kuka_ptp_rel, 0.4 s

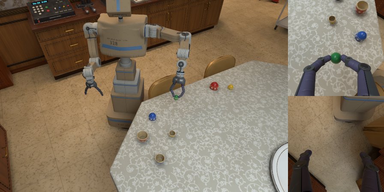R joints 28 -8 -3 89 -13 -115 -72, 432 -203 -4, 0 0 -100, 0 100 0, 126, tips 0 -74 146, 0 74 147. L joints 104 63 -103 77 -59 2 -172, 539 490 154, 50 -7 -86, -14 -99 0, 23, tips 0 20 146, 0 -20 146. Torso joints 441. Base. Camera 1573 379 1191, -69 -9 -71, -11 99 -1

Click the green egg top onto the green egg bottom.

R: PTP_REL {A1 -0.16, A2 -0.04, A3 -0.13, A4 0.38, A5 -0.01, A6 -0.17, A7 0.10}
L: PTP_REL {A1 0.06, A2 0.31, A3 0.04, A4 0.30, A5 0.00, A6 -0.04, A7 -0.02}
L: GRIP(7.6)
SET_base({forward 33.2, left -58.6, turn_left -1.22})
